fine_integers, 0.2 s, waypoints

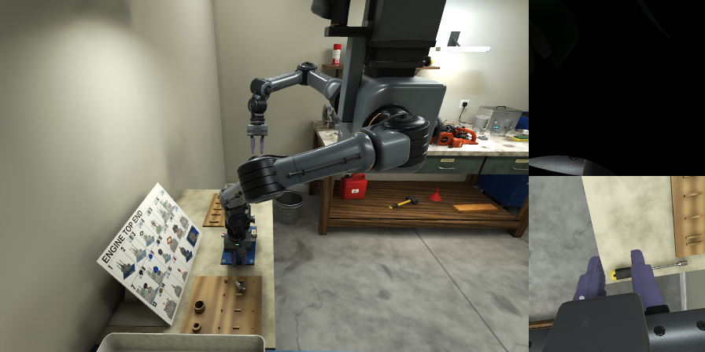R 399 -326 302, 0 26 -97, 100 0 0, 30. L 457 99 21, 0 1 -100, -99 -10 0, 24. Base. Camera 354 832 772, 1 -89 -46, -100 -1 0
39854,-32591,30240,-20860,-20766,-2772,3014,45692,9922,2111,-23334,21011,96,2400,0,0,0

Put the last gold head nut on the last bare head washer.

39829,-32493,30192,-20946,-20700,-2717,3014,45635,9879,2147,-23441,20907,-12,800,17,-1,0
